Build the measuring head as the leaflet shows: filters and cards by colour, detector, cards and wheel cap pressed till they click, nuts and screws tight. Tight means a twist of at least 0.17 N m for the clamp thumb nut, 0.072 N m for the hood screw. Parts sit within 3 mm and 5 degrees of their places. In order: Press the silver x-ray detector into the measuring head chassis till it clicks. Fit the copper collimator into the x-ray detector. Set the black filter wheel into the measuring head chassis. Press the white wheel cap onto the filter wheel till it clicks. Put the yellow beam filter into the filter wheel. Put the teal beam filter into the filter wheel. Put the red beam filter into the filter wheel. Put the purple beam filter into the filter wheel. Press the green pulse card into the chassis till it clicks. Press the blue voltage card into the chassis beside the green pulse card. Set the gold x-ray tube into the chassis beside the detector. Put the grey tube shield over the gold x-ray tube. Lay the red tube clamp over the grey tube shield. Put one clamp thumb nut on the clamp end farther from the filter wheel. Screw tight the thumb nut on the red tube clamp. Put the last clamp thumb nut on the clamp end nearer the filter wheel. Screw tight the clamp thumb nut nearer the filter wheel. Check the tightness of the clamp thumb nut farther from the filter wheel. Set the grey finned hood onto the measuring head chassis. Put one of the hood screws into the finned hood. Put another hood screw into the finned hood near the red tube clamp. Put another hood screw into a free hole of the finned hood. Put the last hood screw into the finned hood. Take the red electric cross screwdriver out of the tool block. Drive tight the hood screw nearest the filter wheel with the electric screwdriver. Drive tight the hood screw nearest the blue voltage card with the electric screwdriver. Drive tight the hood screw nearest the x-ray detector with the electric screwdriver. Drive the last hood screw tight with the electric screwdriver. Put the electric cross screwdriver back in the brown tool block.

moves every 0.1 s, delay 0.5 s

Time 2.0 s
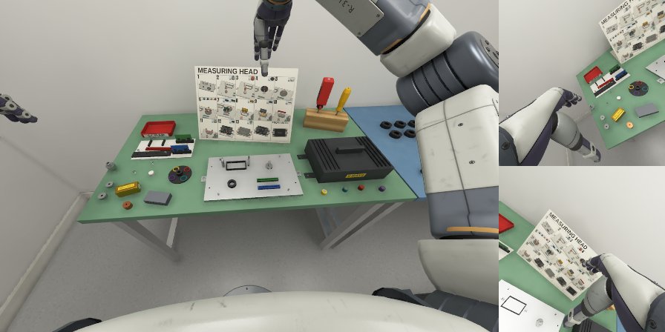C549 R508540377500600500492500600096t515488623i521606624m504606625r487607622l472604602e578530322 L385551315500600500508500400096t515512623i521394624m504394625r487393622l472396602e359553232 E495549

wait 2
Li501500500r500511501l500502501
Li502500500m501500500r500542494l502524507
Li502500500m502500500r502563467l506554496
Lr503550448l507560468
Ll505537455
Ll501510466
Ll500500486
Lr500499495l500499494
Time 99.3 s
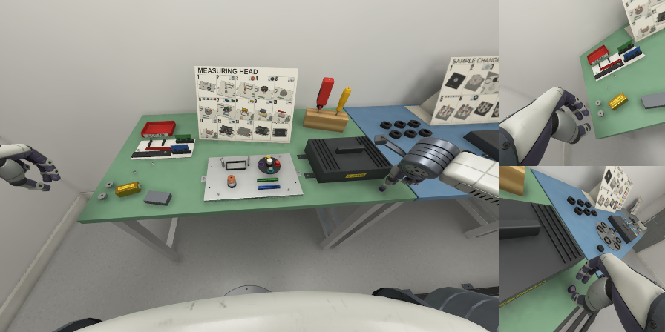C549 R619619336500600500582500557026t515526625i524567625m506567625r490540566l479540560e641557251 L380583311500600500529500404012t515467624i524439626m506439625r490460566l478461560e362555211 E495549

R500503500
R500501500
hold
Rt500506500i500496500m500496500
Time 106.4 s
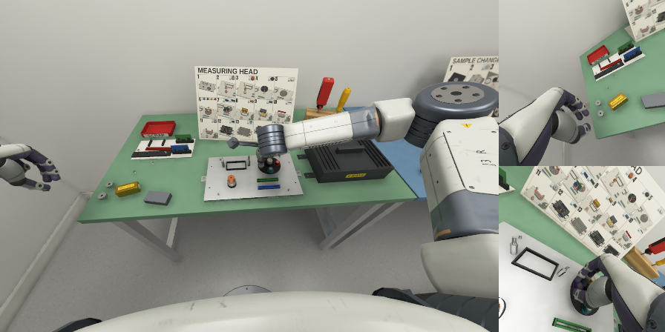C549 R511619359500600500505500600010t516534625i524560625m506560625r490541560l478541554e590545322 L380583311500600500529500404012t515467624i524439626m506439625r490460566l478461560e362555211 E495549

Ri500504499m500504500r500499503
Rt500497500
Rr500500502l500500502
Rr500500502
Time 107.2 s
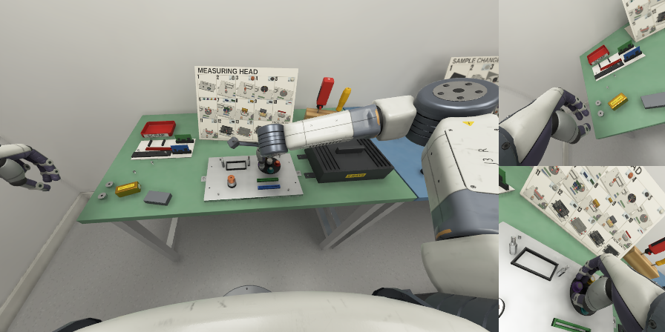C549 R512619359500600500505500600026t515526625i524567625m507567625r490540564l478541558e589544322 L380583311500600500529500404012t515467624i524439626m506439625r490460566l478461560e362555211 E495549

R500494500
R500488500
R500482500
R500479500
R500480500
R500485500
R500491500
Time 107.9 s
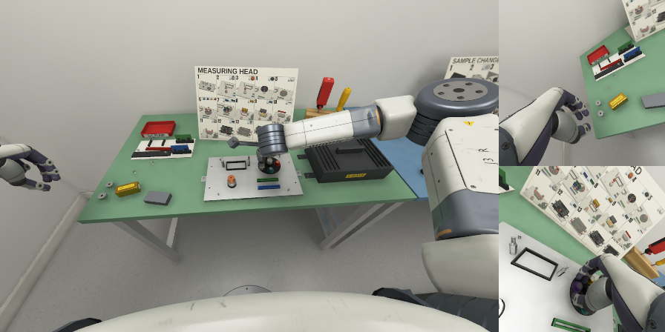C549 R512617359500600500505500600027t515526625i524567625m507567625r490540566l479540559e590543321 L380583311500600500529500404012t515467624i524439626m506439625r490460566l478461560e362555211 E495549

hold
hold
hold
B500496500
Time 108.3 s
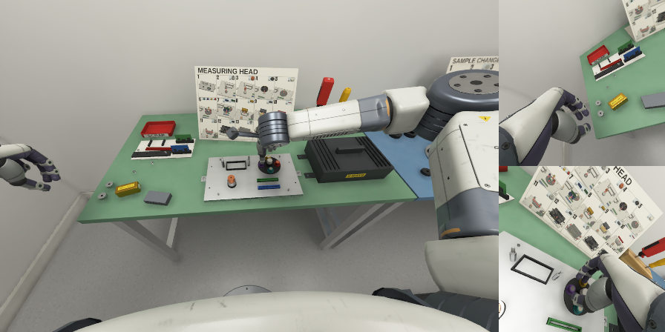C549 R512608359500600500505500600027t515526625i524567625m507567625r490540566l479540559e591539320 L380583311500600500529500404012t515467624i524439626m506439625r490460566l478461560e362555211 E495549

B500485500
B500469499
B500455498
B499447498
B499445499
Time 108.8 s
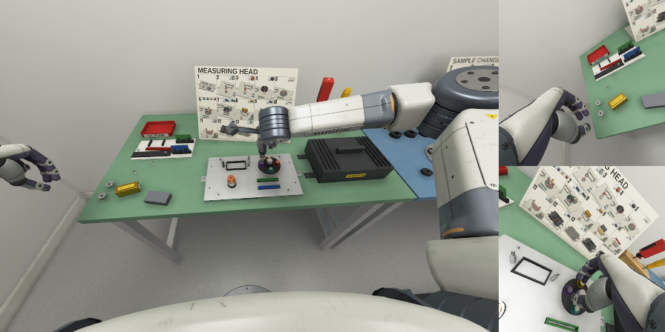C549 R512608359500600500505500600027t515526625i524567625m507567625r490540566l479540559e591539320 L380583311500600500529500404012t515467624i524439626m506439625r490460566l478461560e363555211 E495549

B500451499
B500460499
B500473499
hold
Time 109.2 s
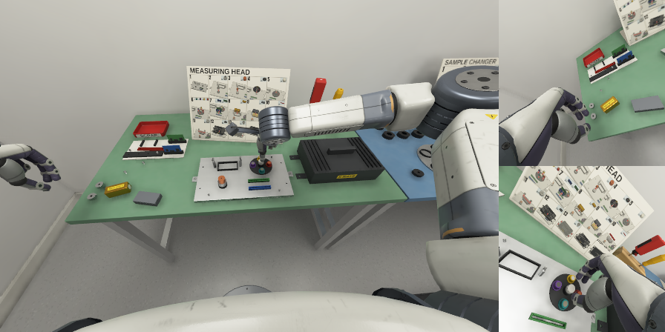C549 R512608359500600500505500600027t515526625i524567625m507567625r490540566l479540559e591539320 L380583311500600500528500404012t515467624i524439626m506439625r490460566l478461560e362555210 E495549

hold
hold
hold
hold
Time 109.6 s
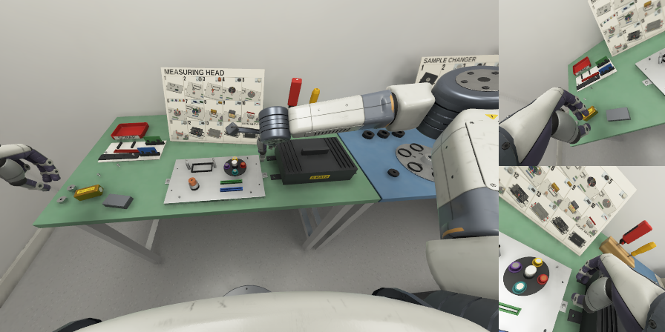C549 R511608359499600500505500600027t515526625i524567625m507567625r490540566l479540559e591539320 L380583311500600500529500404012t515467624i524439626m506439625r490460566l478461560e362555211 E495549

hold
hold
hold
hold
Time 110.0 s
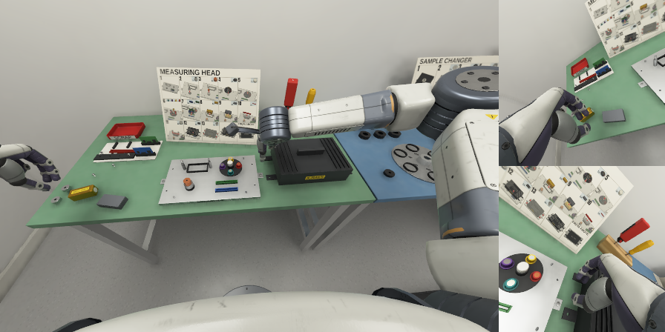C549 R512608359500600500505500600027t515526625i524567625m507567625r490540566l479540559e592539320 L380583311500600500529500404012t515467624i524439626m506439625r490460566l478461560e363555211 E495549

hold
hold
E509500
E532500
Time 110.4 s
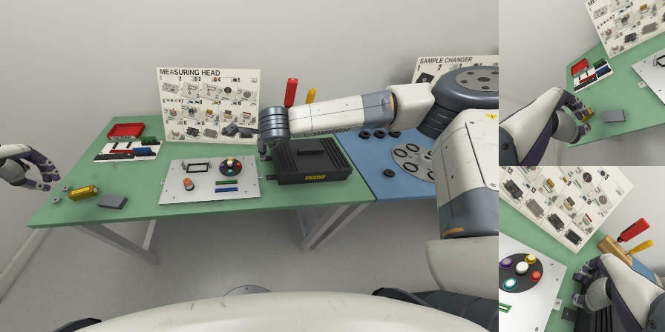C549 R512608359500600500505500600027t515526625i524567625m507567625r490540566l479540559e591539320 L380583311500600500529500404012t515467624i524439626m506439625r490460566l478461560e362555211 E495549

E563500
E587500
E593500
E576500
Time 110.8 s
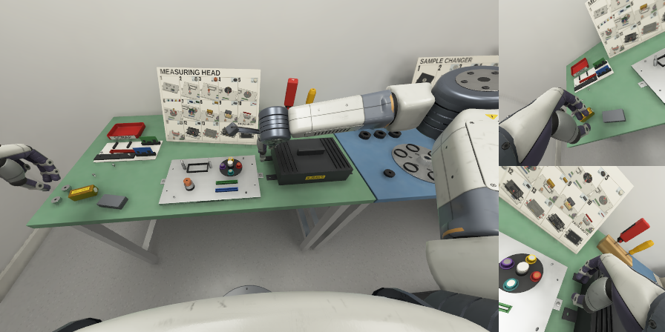C549 R513608359500600500506500600027t515526625i524567625m507567625r490540566l479540559e591539319 L380583312500600500528500404012t515467624i524439626m506439625r490460566l478461560e362555212 E496549

hold
hold
hold
hold
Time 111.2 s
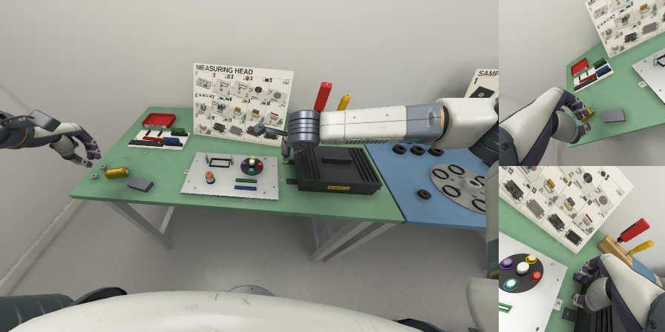C549 R545608352500600500531500595027t515526625i524567625m507567625r490540566l479540559e610539293 L405583340500600500502500400012t515467624i524439626m506439625r490460566l478461560e361555248 E511549

hold
hold
hold
R505498494i500501500m500501500 L504502506
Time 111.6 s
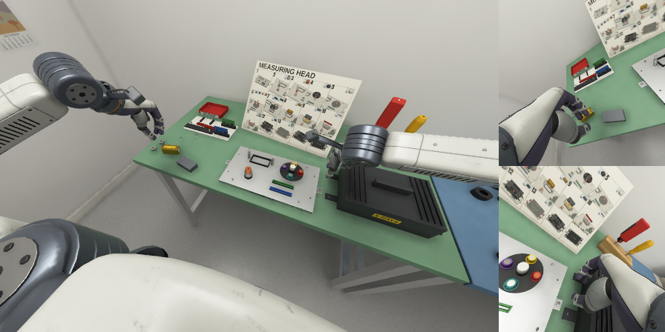C549 R568608340500600500550500587027t515526625i524567625m507567625r490540566l479540559e620539269 L428583358500600500481500402012t515467624i524439626m506439625r490460566l478461560e367555277 E523549

R512496488 L510505514500501500500
R520493481500501500500 L516508523501502500500
R526491475 L520510530501503500500
R531489470500501500500e522495458 L524512535501503500500
R534488466e522496451 L527513539502503499500
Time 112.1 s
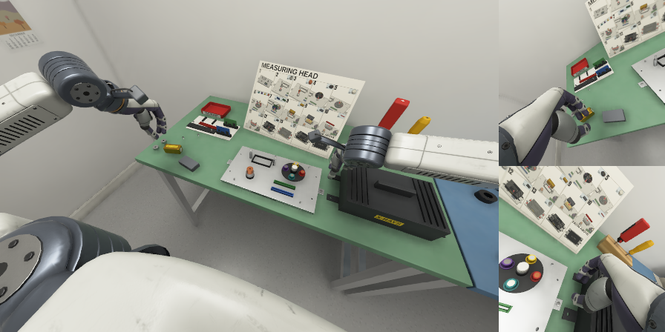C549 R569607339500600500550500586027t515526625i524568625m507567625r490540566l479540559e621539268 L429583359500600500481500402012t515467624i524439626m506439625r490460566l478461560e367555278 E523549

R535488465500501500500e520499447 L528514540502504499500
R535488465 L527514540501504500500
R535488465499501500500 L527514540501503500500
R535488465499501500500 L528514540502503499500
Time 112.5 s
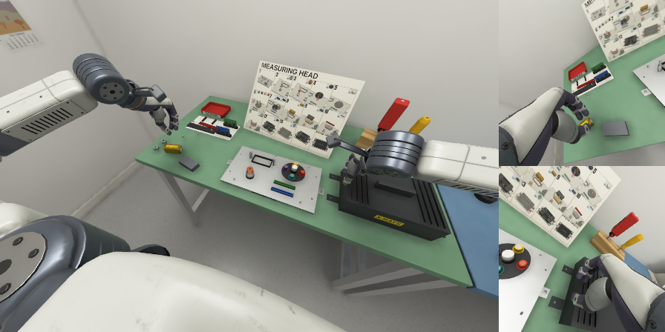C549 R579604329500600501552499586027t515526625i524568625m507568625r490540566l479540559e629538254 L437587371500600501477501403012t515467624i524439626m506439625r490460566l478461560e371554292 E523549

R534488466499501500500 L527514540502504499500e525501534
R534488466500501500500 L527514540502504500500
R535488465500502500500 L527513540502503500500
R535488465 L527514540502503500500
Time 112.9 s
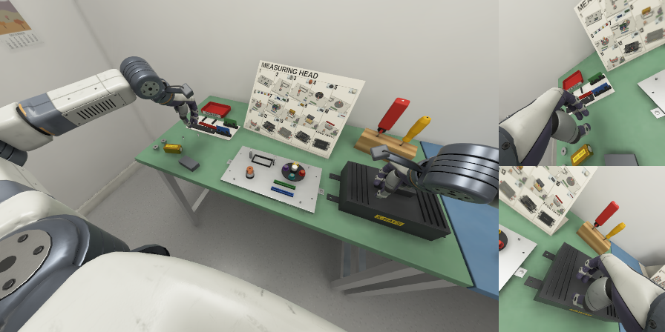C549 R595598314500600501553499585027t515526625i524568625m507568625r490540566l479540559e637539230 L449593389501600502472502404012t515467624i524439626m506439625r490460566l478461560e380554309 E523549

R535488466499501500500 L527513541502503500500
R535488466499501500500 L527514540502503499500e537503527
R535488465 L525513537502503499500e536505522
R534488465500501500500e483523462 L521511532502503500500e533506517
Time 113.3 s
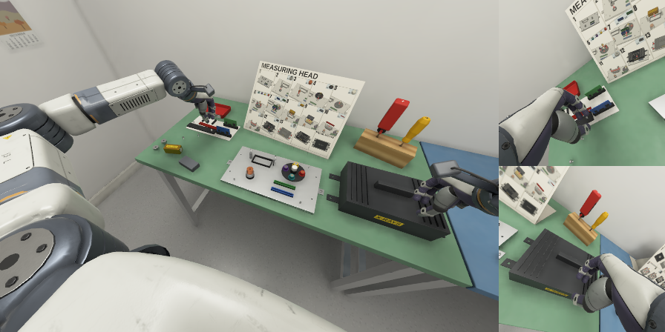C549 R610593299500600501554499584027t515526625i524568625m507568625r490540566l479540559e638546204 L461600406501600504467504406012t515467624i524439626m506439625r490460566l478461560e393556323 E523549

R532489468500502500500e484521469 L513514521
R528491472e487522479 L505515511501501500500
R521492479e490513485 L501509504
R515494485
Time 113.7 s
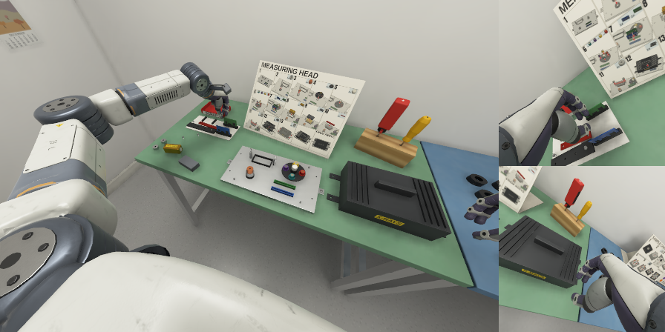C549 R625588284500600500556500583027t515526625i524568625m507568625r490540566l479540559e632556184 L473605423502600505462506408012t515467624i524439626m506439625r490460566l478461560e408558335 E523549

R508497492
L500500500
hold
hold
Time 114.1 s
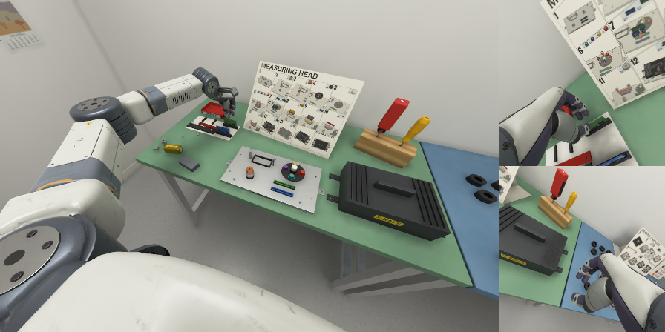C549 R637583271499600500557500582027t515526625i524568625m507568625r490540566l479540559e626564173 L476611429502600506460506408012t515467624i524439626m506439625r490460566l478461560e415561338 E523549

hold
L499505499
L498511499500500499500
L498515500
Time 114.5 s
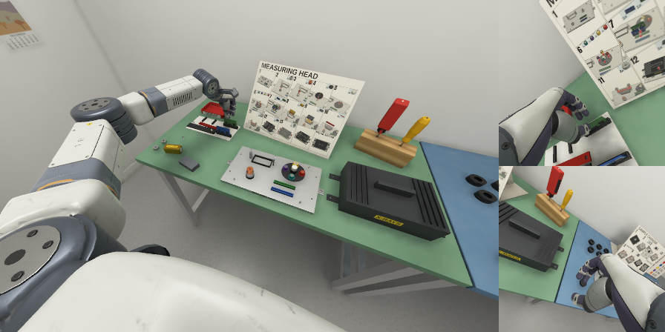C549 R639583270500600500557500582027t515526625i524568625m507568625r490540566l479540559e625565172 L476611429502600506460507408012t515467624i524439626m506439625r490460566l478461560e415560338 E523549

L499515500
L500511500501500500500
L500507500
L500503500
